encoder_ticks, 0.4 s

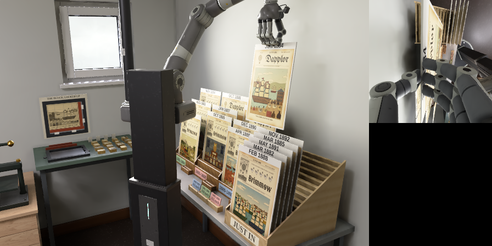R joints 6 37 -104 82 -5 128 65, 246 -444 824, 5 -5 -100, -85 52 -7, 0, tips 0 -26 175, 30 -7 168, 0 -7 168, -30 -7 167. Torso joints 991. Base. Camera -1248 -909 820, 82 52 -23, 53 -85 -3
2112,2472,870,2980,1993,3509,2786,0,0,-26,175,30,-7,168,0,-7,168,-30,-7,167,991,0,0,2048

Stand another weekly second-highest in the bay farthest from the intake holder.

1876,2506,728,3057,1974,3559,2836,0,0,1,163,30,-20,158,0,-20,158,-30,-20,158,991,0,0,2048
